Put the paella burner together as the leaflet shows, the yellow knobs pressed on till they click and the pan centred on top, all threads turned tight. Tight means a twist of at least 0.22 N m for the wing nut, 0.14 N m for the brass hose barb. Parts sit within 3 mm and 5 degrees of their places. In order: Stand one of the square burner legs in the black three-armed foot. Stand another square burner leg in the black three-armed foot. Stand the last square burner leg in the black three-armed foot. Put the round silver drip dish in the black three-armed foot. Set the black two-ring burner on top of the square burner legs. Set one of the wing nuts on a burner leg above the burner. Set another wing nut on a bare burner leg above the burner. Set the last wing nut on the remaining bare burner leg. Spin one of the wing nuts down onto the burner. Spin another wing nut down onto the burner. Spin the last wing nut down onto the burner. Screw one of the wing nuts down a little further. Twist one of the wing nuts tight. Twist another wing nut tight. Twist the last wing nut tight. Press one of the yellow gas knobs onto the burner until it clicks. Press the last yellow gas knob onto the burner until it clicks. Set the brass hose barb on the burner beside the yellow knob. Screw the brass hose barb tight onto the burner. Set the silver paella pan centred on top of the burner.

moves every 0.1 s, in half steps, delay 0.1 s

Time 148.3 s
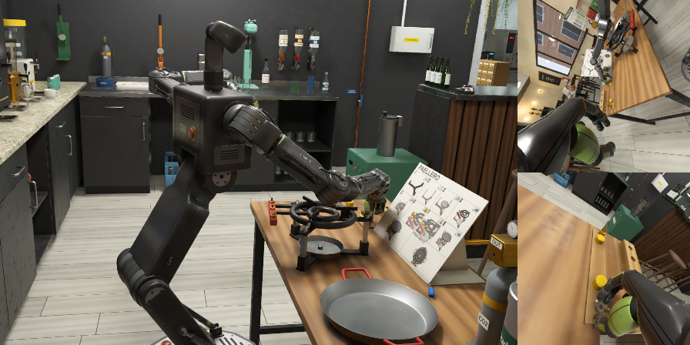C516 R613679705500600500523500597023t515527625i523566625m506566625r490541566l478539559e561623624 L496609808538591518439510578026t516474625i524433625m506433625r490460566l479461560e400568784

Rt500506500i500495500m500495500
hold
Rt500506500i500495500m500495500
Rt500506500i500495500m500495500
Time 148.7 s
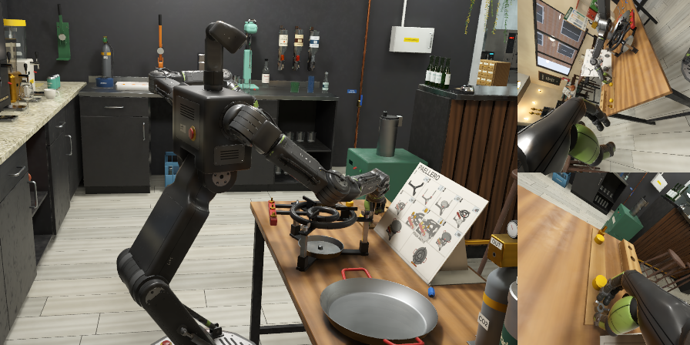C516 R613679705500600500524500597015t515532625i524561625m506562625r490541566l478539559e561623624 L496609808538591518439510578026t516474625i524433625m506433625r490460566l479461560e400568784

R500500497t500505500i500495500m500495500
R500500497t500501500i500500499m500497500
Rt501510497i499496498m500497498r500500499
Rt502518493i498493497m499494496r500500497l501500498
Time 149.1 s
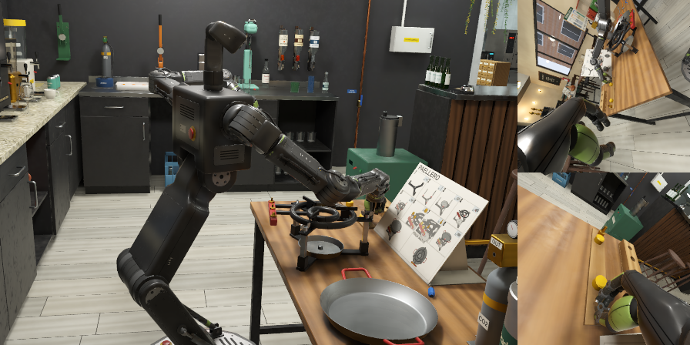C516 R613679705500600500524500597011t515533625i524559626m506559626r490541566l478539559e561623624 L496609808538591518439510578026t516474625i524433625m506433625r490460566l479461560e400568784

Rt503524491i498489497m499491495
Rt502518493i498490497m499492496r500500497l501501497
Rt502515495m500494498r500500497
Rt502516494i498489496m500494498r500500497l501500498
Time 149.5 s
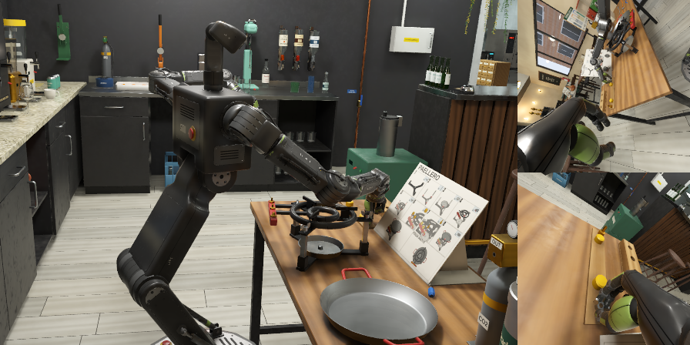C516 R613679705500600500524500597007t515537624i524560626m505557624r490541563l479539557e561623624 L496609808538591518439510578026t516474625i524433625m506433625r490460566l479461560e400568784

Rt502518493i498488495m500493497r500500497l500500498
R500496497t503520492i498487495r500500497l500500498
R498480499t502517494i498489496m500495497l500500498
R497456497501498498500t502513495i498490497m500496498r500501497l500501498
